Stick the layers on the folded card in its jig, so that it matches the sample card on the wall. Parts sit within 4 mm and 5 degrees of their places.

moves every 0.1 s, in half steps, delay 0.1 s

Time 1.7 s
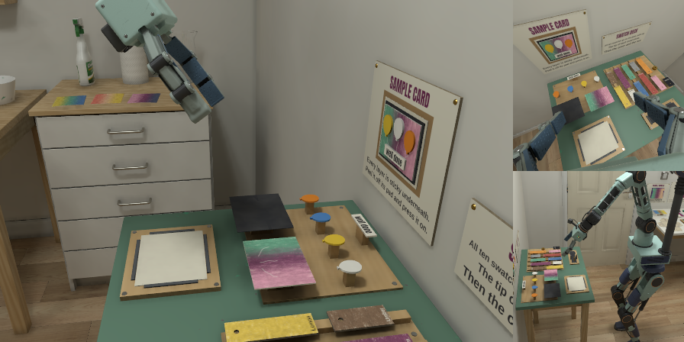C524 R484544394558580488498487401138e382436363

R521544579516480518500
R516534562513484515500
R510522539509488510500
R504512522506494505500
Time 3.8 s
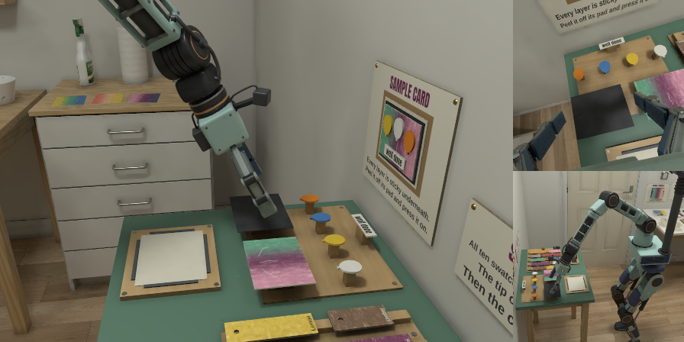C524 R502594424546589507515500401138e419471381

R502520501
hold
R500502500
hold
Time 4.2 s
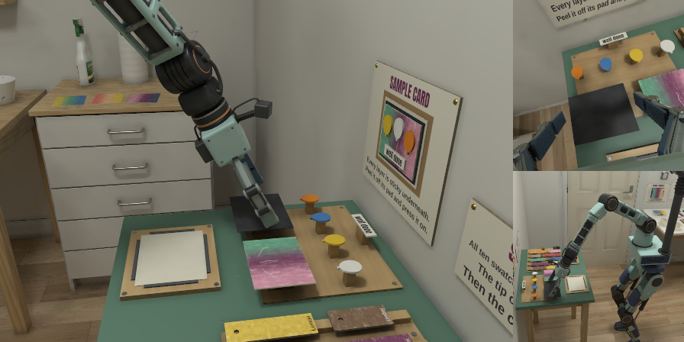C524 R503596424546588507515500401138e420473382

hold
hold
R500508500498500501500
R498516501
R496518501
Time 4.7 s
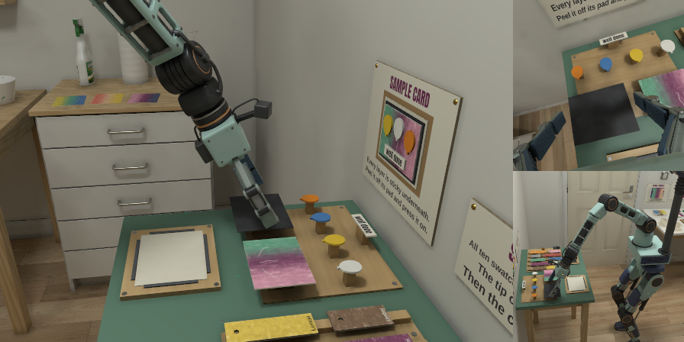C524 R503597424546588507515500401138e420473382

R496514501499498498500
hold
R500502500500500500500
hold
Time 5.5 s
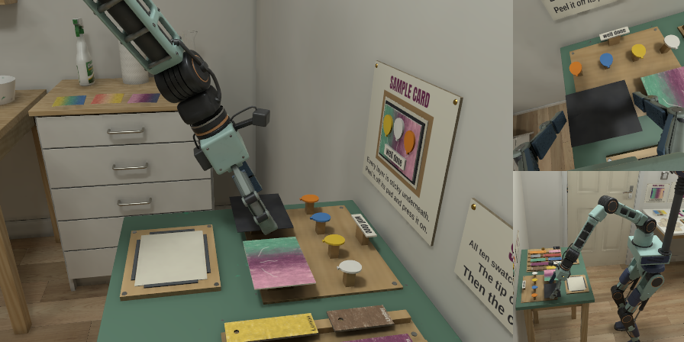C524 R502600424547588507516499401132e420475384

R500498500
R500486500
R499474498
R489464493
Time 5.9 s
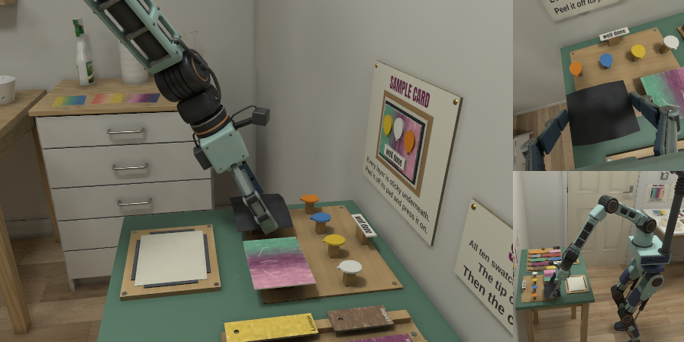C524 R502599424547588507516499401126e420474384

R476462482
R453474468
R434494455
R426504447
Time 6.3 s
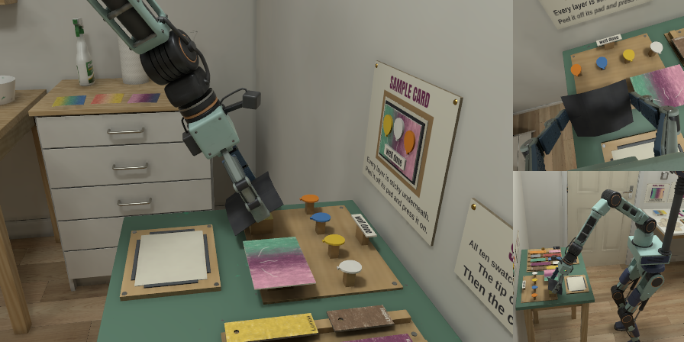C524 R496592420547588507516499401126e415466382

R421506444
R418508441499502502500
R418510443
R425518445e426510581
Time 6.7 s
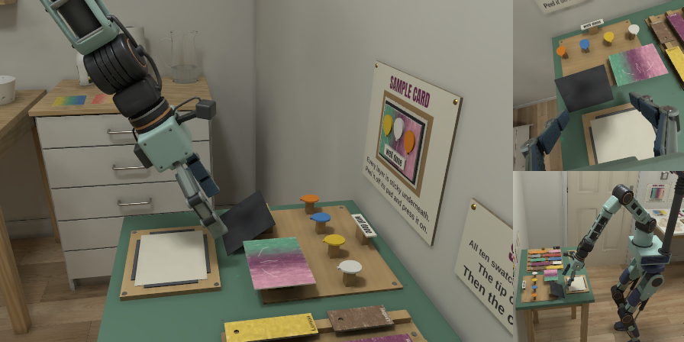C524 R477593407547588507516500401126e395458398

R440524453
R464532469
R483536484
R494528493
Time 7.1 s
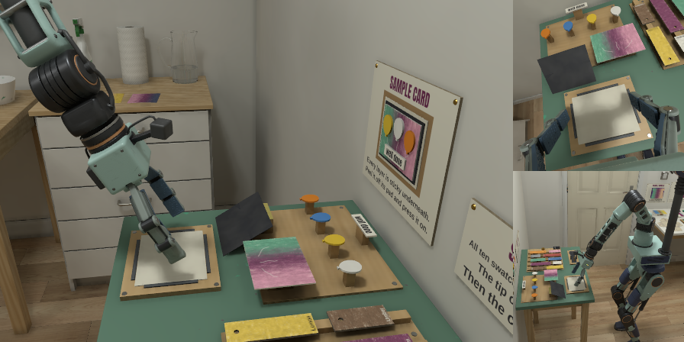C524 R466598399546588507515500401126e388464410

R499516496
R500508500
hold
hold
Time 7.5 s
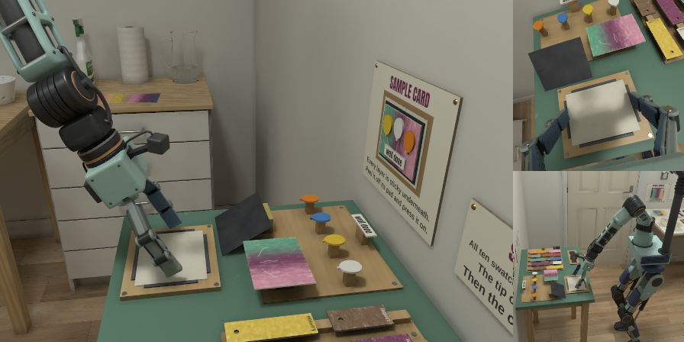C524 R465602399546588507515499401126e388466411

R500500500
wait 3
R502506501
R504510505502500499500
R503512503
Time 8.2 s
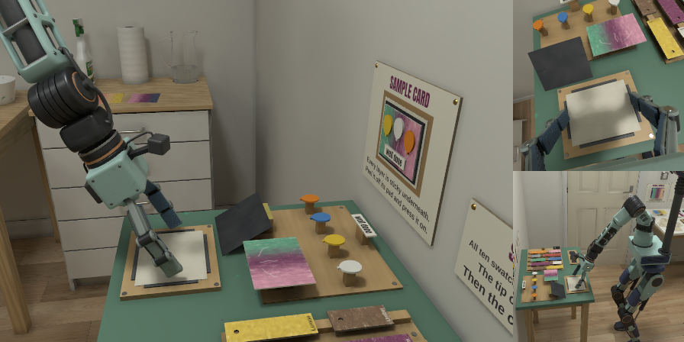C524 R466602399546588507515500401126e389468412

R502512499
R502508499
R501504502500500500509
hold
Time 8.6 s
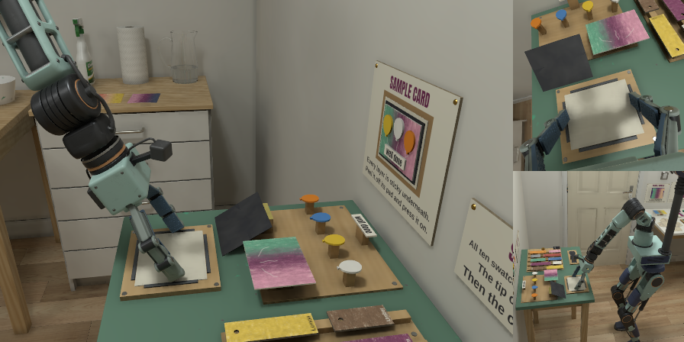C524 R466604399547588507515500401126e389469413

R500504500
hold
R500498500
R496488499
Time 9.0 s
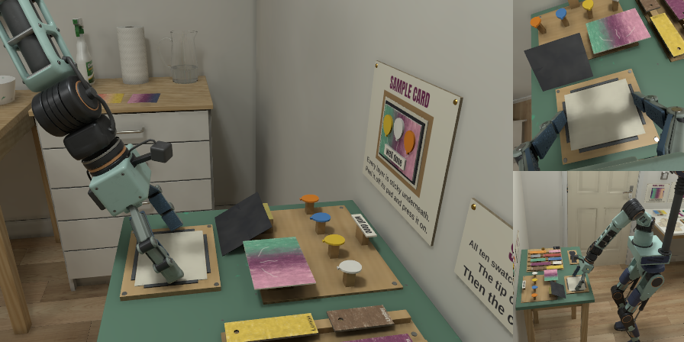C524 R466605399546588507515500401135e389470413

R493480498
R493478498
R494482500
R496488501
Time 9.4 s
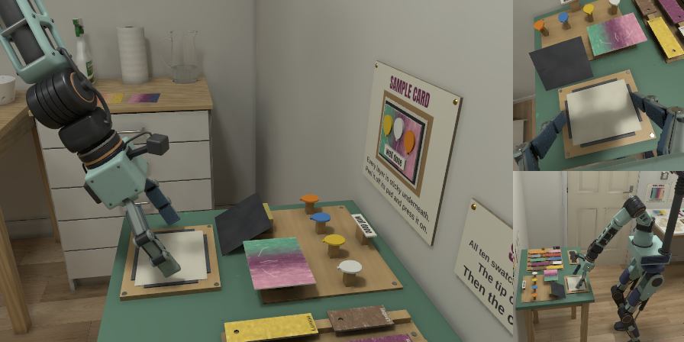C524 R465601399547588507515500401135e387465411

hold
hold
R500500500500500500460
R500500500500500500460
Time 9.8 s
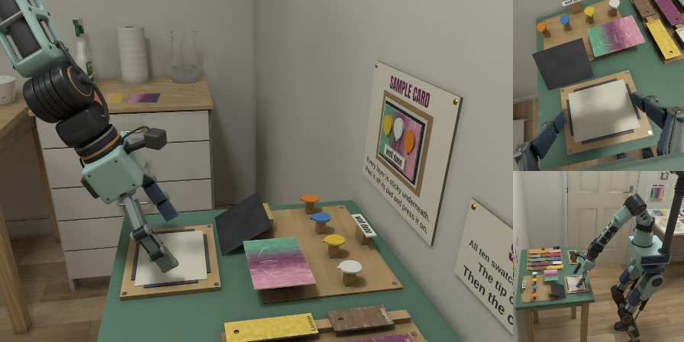C524 R464600399546588507515500401135e387465411

R500500500500500500460
R500500500500500500460
R500500500500500500460
R500500500500500500460
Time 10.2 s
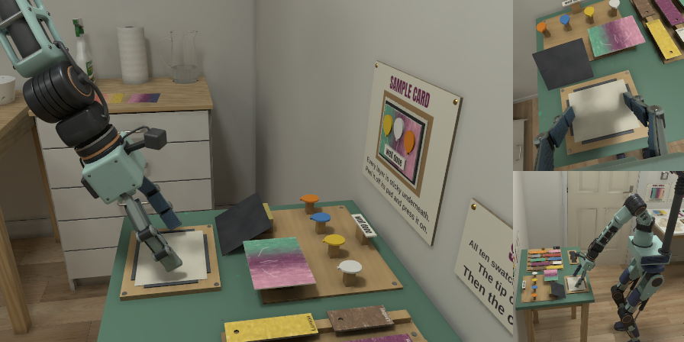C524 R464600399546588507515500401092e387465411

R500500500500500500465
hold
hold
hold
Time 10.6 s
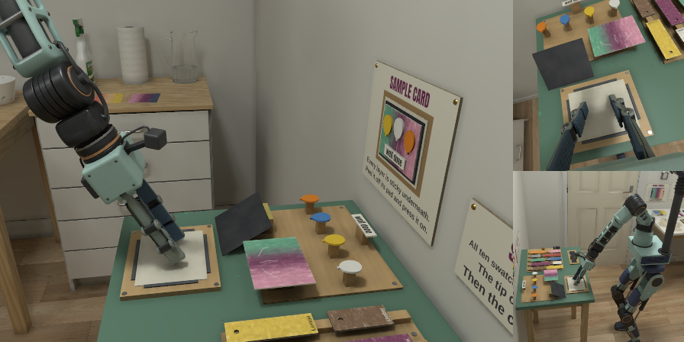C524 R464600399546588507515500401050e387465411

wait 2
R503490503500500494511
R508478506502500487531
R515474514503500480500
R526478524503498474540
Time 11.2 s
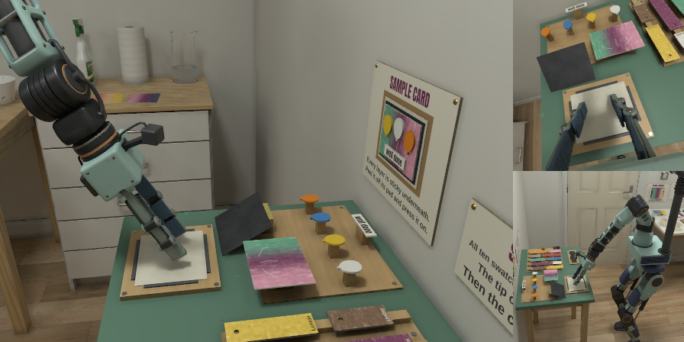C524 R466597400552585508515500401066e380467416

R539494534504498472529
R550510543505498467535
R559520549507498467500
R559522551507498467521
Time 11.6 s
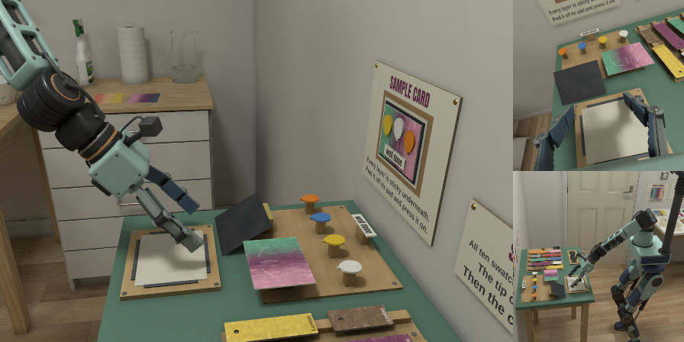C524 R473596407567574511517500401113e372481428

R552522543504500472500
R544518535504500478511
R528514523502500485500
R515508510502500491500
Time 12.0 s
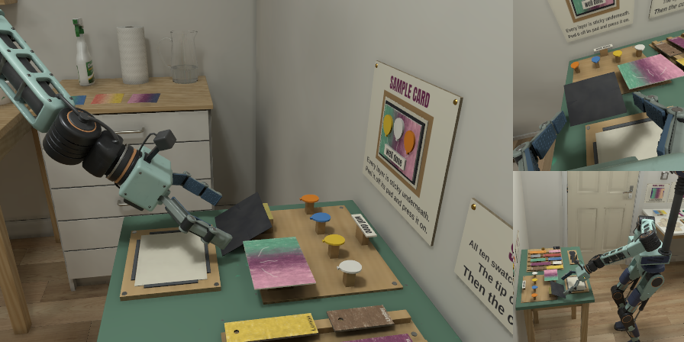C524 R486600417581557514518500402138e365509437

R507504504
hold
hold
R500500500
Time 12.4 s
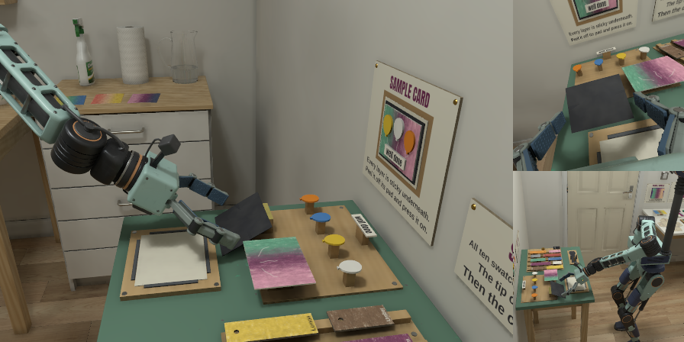C524 R487601418582555515518500402138e365511437

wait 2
R501508504
R503514510
R509514510
R513506509
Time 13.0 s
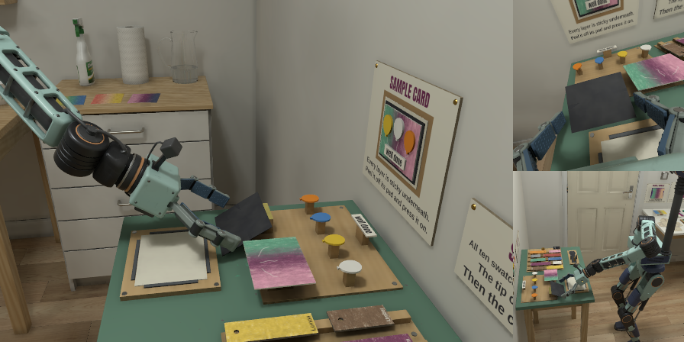C524 R488603420582555515518500402138e365513437

R518498505
R520490504
R516490504
R511492503
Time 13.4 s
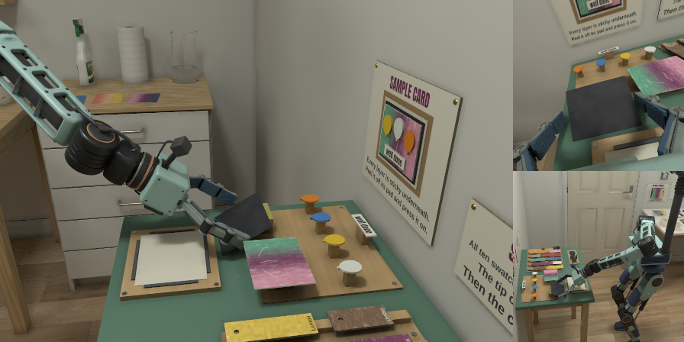C524 R492602421582555514517500402138e368512437

hold
R502498499
hold
R500500500500500500488
hold
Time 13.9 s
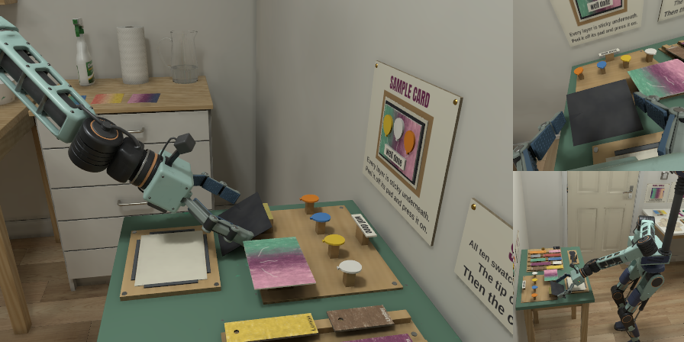C524 R493601421582555514518500402138e369511437

hold
hold
R498496501
R492488500
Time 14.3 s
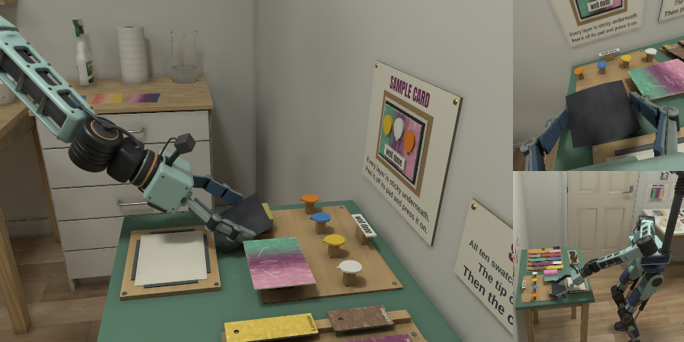C524 R492601421582555514518500402126e369511437

R488480502499500504500
R486474502498500513500
R490478501497500518500
R494484500496500516500
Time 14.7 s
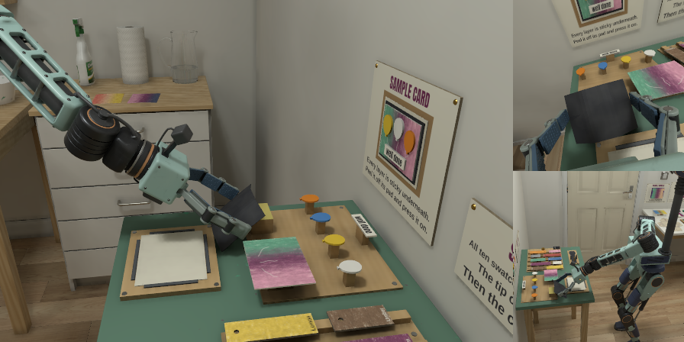C524 R490597421579560514518500402126e371498434

R494492500497500511500
R498494501
hold
R500500500501500502500
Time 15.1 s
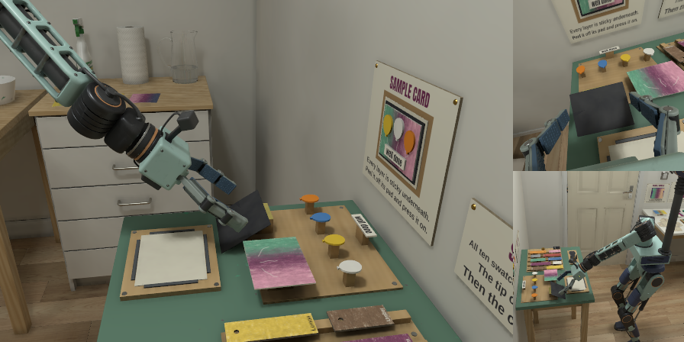C524 R489595421575565513518499402126e374492431

hold
hold
hold
R504510501502502491512
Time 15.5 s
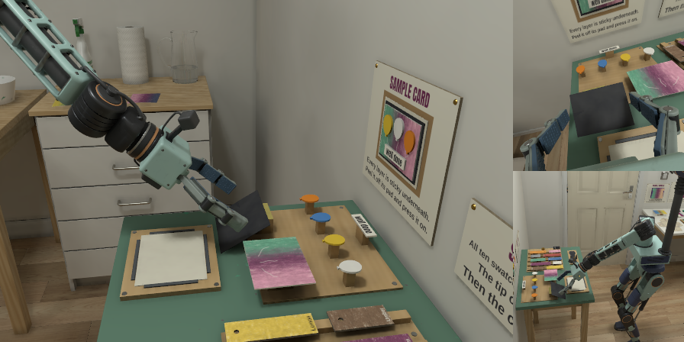C524 R489595421574566513518500402126e374491431

R507518502503504482500
R507520504503502482500
R507514502502502485500
R508516500
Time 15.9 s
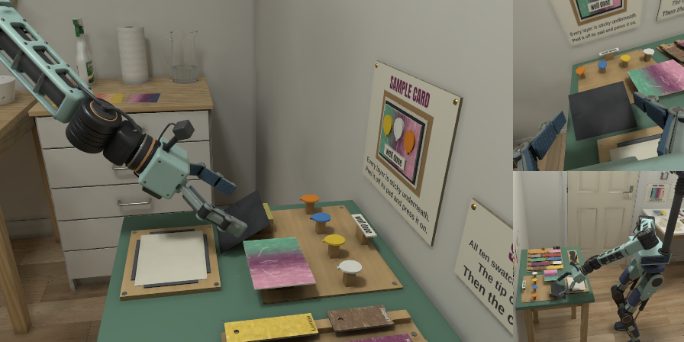C524 R491598422581558513516500401138e367507436

R509516502
R508514500
R504510501
hold
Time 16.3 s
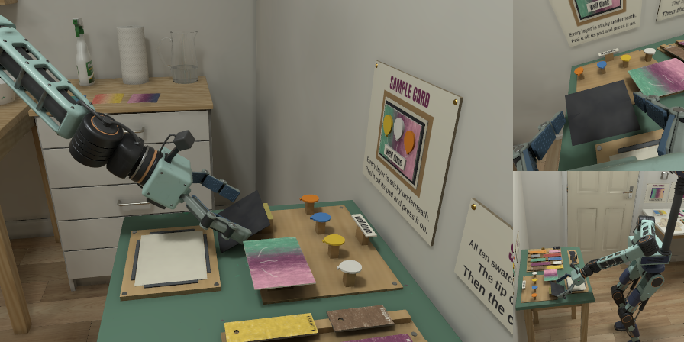C524 R492601422582556512515500401138e368511437

hold
R500500500500500500488
hold
hold
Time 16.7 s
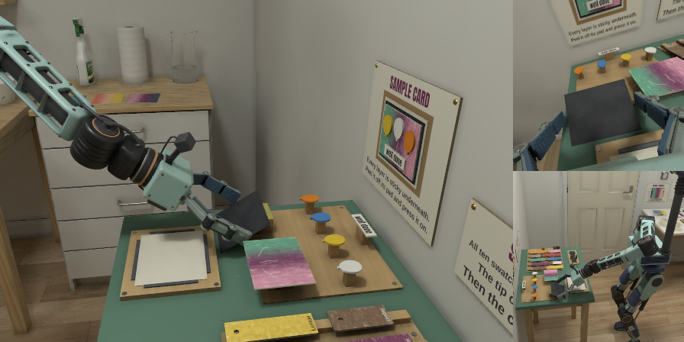C524 R492602422582556512515500401133e368511437

hold
hold
hold
hold
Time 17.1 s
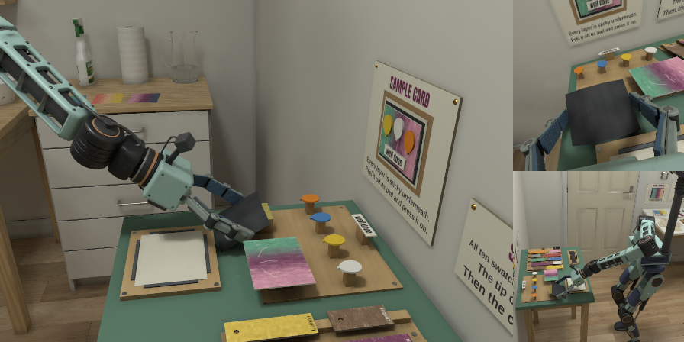C524 R492602422582556512515499401126e368511437

hold
hold
hold
hold
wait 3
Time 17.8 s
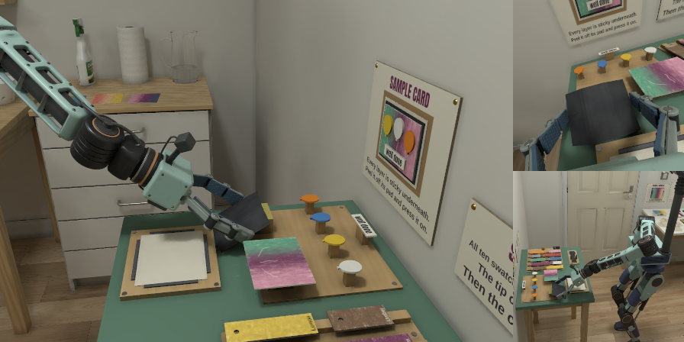C524 R492602422582556512515500401126e368511437

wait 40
R500498500
R499496498
R498494499
R494492500501500502500
R494488500499498504500
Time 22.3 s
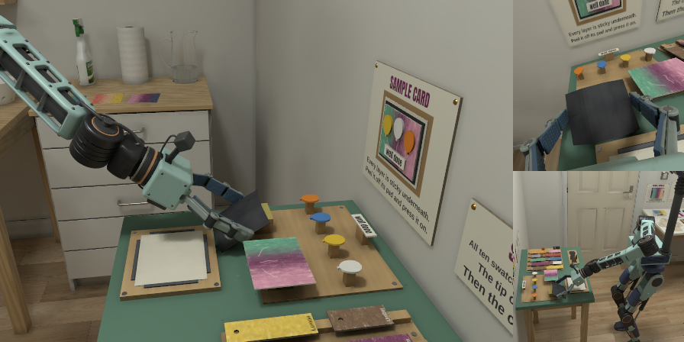C524 R492601422582556512515500401126e367511437

R494486500498498509500
R494486500498500509500
R494488500498500509500
R496492499498500509500
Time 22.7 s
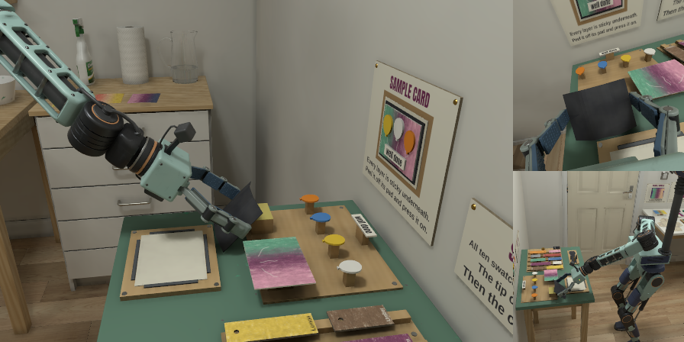C524 R491598422579560513516500401126e370502435

R498492499500500506500
R498494501499500504500
hold
hold
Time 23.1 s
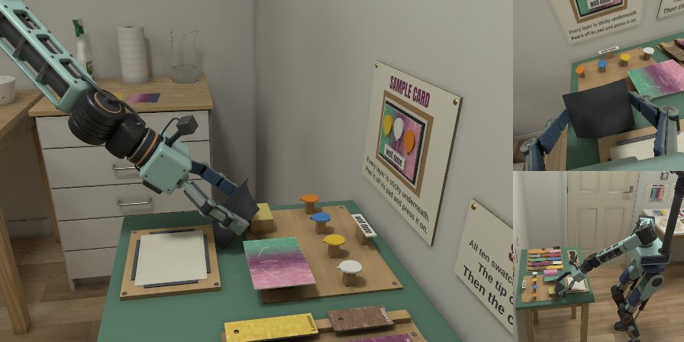C524 R490596421576564512516499401126e372495433

hold
hold
R500504500501500502500
R500508500
R502510501500500506500
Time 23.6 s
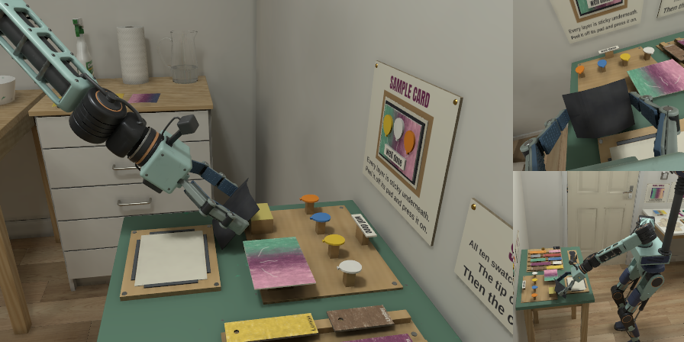C524 R490597421576564512516500401126e373495433

R502510501497500511500
R506508500497500518500
R507510504497500524500
R509510503496500528500
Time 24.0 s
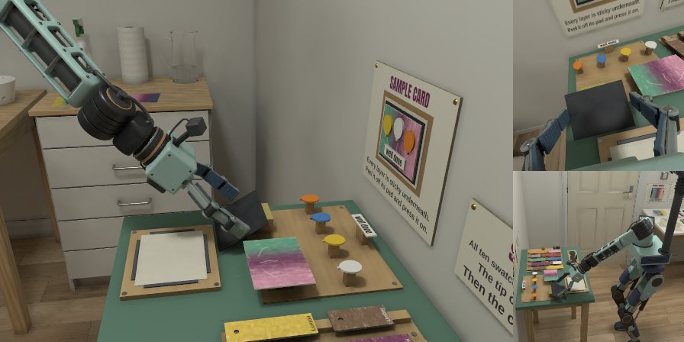C524 R491599422569572510516499401126e384485425

R509508503496500528500
R507504502499500523500
R507498502499498517509
R503498503
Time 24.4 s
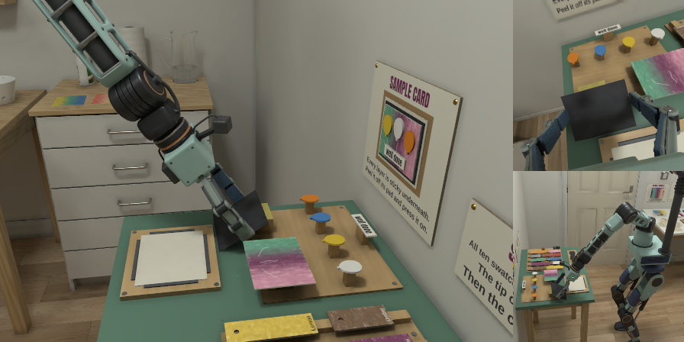C524 R493601422555583508515500401126e403473405

R502498501
hold
hold
hold
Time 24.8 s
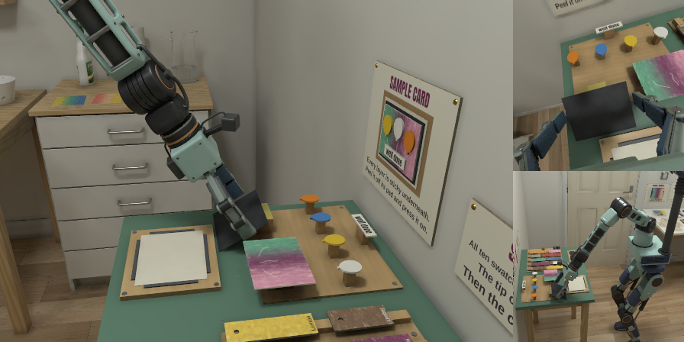C524 R493601422553584508516500401135e404472403

R490506501
R483508499
R483510499499500498500
R487508500
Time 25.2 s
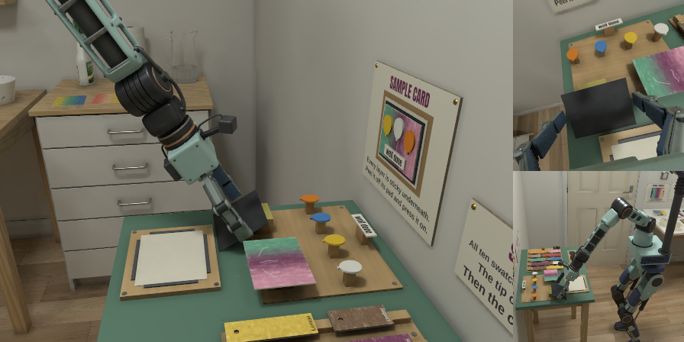C524 R491602422553585508516500401135e403472405

R494508500
R502508499
hold
hold
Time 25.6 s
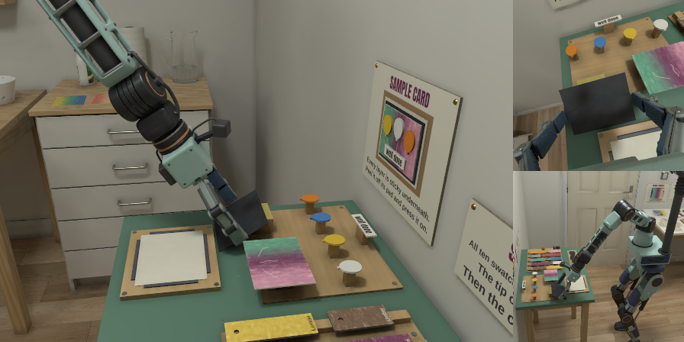C524 R490604422553584508516499401135e401474409

R500500500502500499493
hold
R500502500500500500500
hold
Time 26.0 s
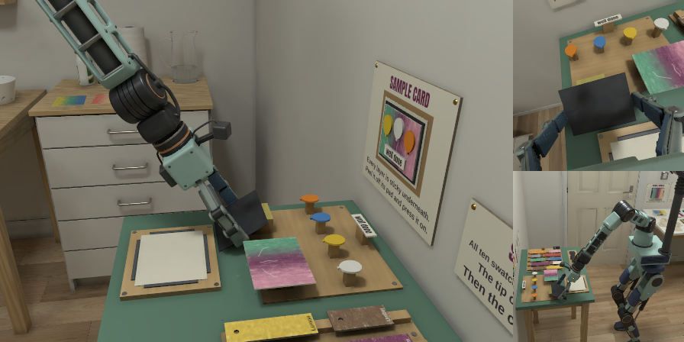C524 R490604422554584509516500401128e401475409

hold
hold
hold
hold
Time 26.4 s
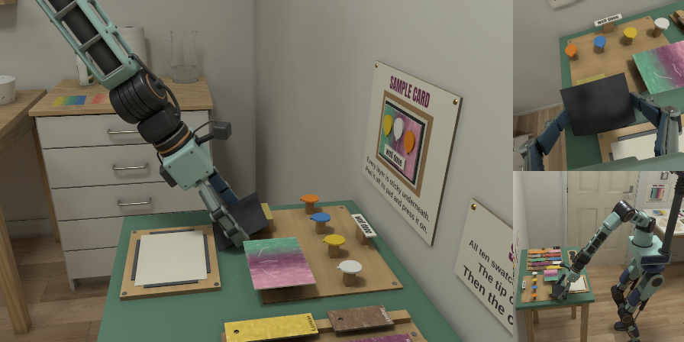C524 R490604422554584509516500401128e401475409

hold
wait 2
R500498500
R500496500
R500494500499500504500
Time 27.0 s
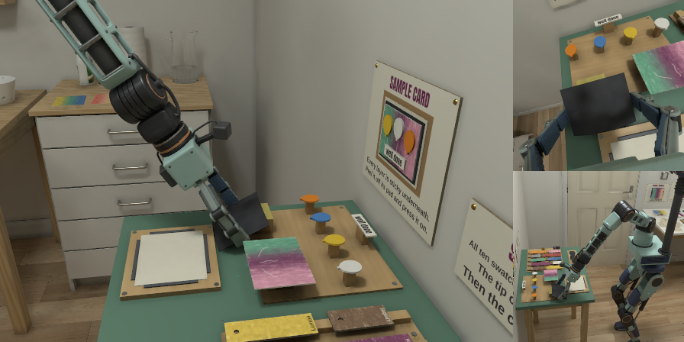C524 R490603422554584509516500401128e401474409

R502490501498500509500
R504486499498500513500
R502484501496500520500
R502482501495500526500
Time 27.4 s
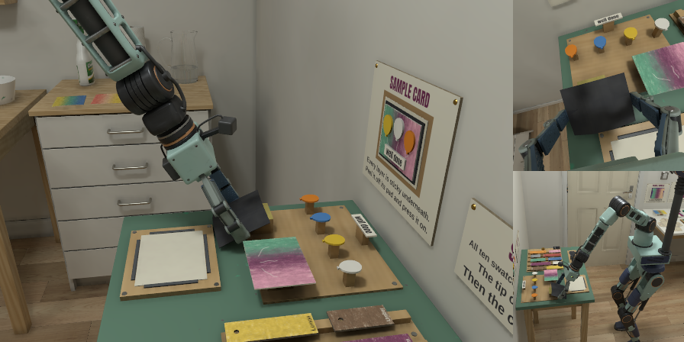C524 R490602422547588507516499401128e412469392

R502480499496500530500
R498484499497500532500
R496488501497500532500
R496492501496500528500
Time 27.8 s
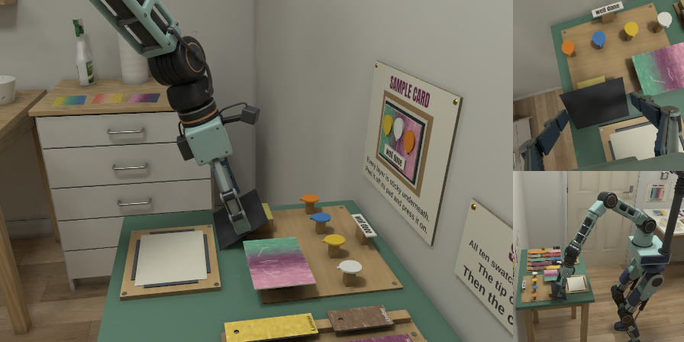C524 R490598422526596503516499401128e424474373

R496496501498498521500
R496498501500500515500
R500498500498500509500
hold
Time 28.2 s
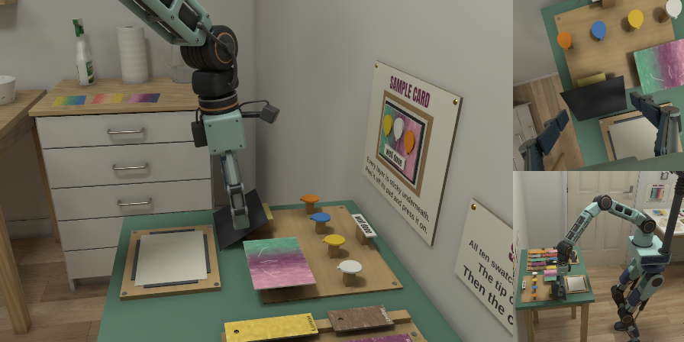C524 R489597422512599502516500401128e428479370

hold
hold
hold
R500504500501500489510
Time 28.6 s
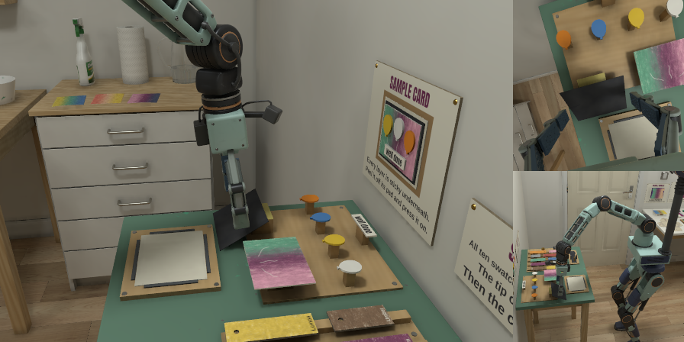C524 R489597422511599501516499401128e428479371

R499510502504500480500
R495512504504500472500
R497514503505500467500
R495514506505500467500
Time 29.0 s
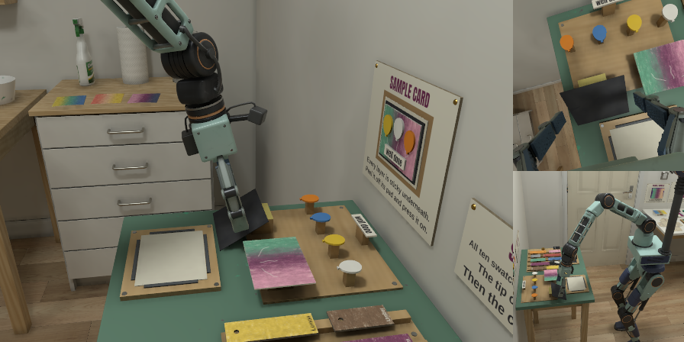C524 R489599422527596504516499401138e424474374

R495514504505500469500
R497514503505500474500
R494516502502500479500
R498512501503500480500
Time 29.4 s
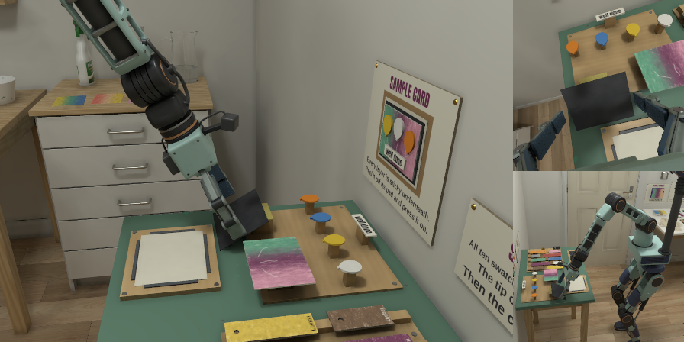C524 R489602423547588508516500401138e411469392

R507506502502500485500
R513510502
R513516500
R508516500
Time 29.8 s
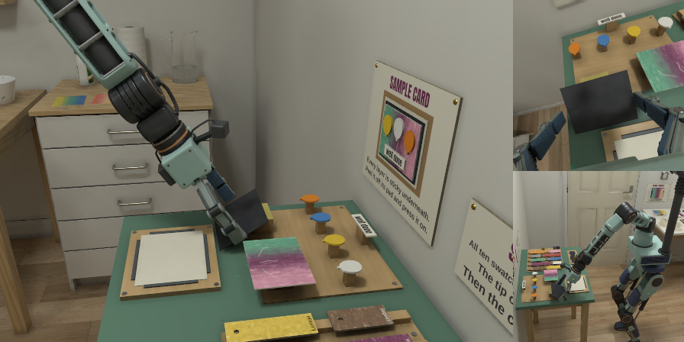C524 R490605424554584509517500401138e399477412

hold
R502502499
R502500499
R500500500500500500487
R500500500
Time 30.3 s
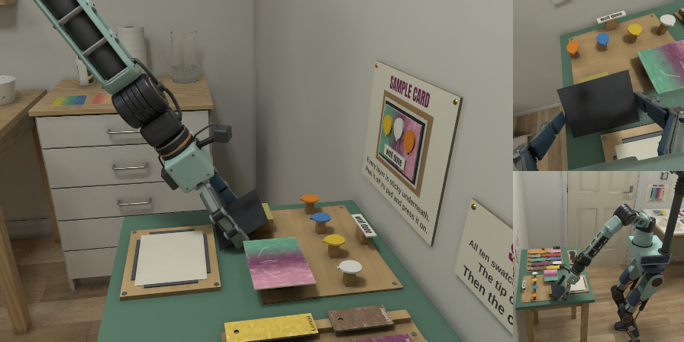C524 R490606424554584509517499401138e399478413

hold
hold
hold
hold
